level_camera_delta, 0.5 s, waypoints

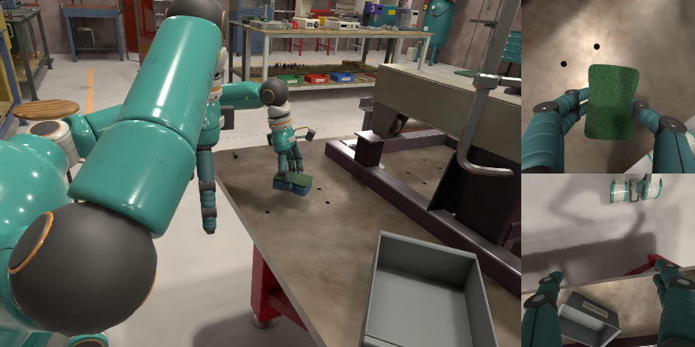R -74 275 457, 0 100 0, -27 0 96, 126, tips 0 -75 146, 12 74 147, -12 74 147. L 107 447 838, 27 96 -10, -36 0 -93, 44, tips 0 32 146, 12 -29 147, -12 -30 147. Camera 1268, 2 46 89, 100 -5 0

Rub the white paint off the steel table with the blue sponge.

R500501500500500500500 L534506493501459499485t500495499i500505499m500504499
